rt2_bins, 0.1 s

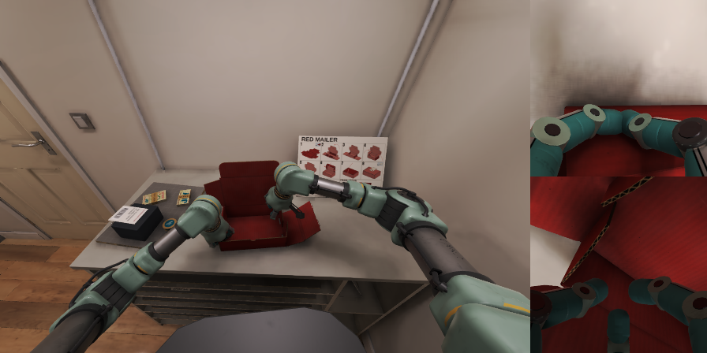R 577 -83 104, 35 12 -93, -21 98 5, 19, tips 0 -18 147, 15 9 146, -15 8 146. L 514 129 37, 30 0 -95, 74 63 23, 3, tips 0 7 144, 5 0 142, -13 -11 143. Base. Camera 112 -8 633, 79 -7 -61, -9 -100 0

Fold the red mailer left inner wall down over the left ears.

0 127 146 129 135 134 142 221 128 128 128 128 128 128 128 128 128 128 128 128 128 128 128 199 128 128 128 128 128 128 128 128 128 128 128 128
